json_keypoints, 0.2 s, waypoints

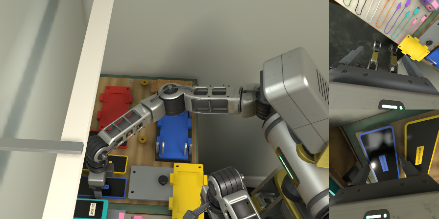R 575 -256 853, -1 -1 -100, -35 -94 1, 84. L 346 74 1076, 0 0 -100, 0 -100 0, 110. Base. Camera 655 486 2103, -23 -60 -76, -95 31 4
{"right": {"points": [575.9, -254.9, 973.1, 593.6, -206.9, 852.7, 556.8, -304.2, 853.5]}, "left": {"points": [346.2, 74.5, 1196.0, 346.2, 9.4, 1076.0, 346.2, 139.4, 1075.9]}, "base": [0.0, 0.0, 0.000]}

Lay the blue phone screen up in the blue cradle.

{"right": {"points": [576.0, -254.8, 969.0, 593.8, -206.8, 848.7, 557.0, -304.0, 849.3]}, "left": {"points": [346.3, 74.5, 1195.9, 346.2, 9.5, 1075.9, 346.3, 139.5, 1075.9]}}
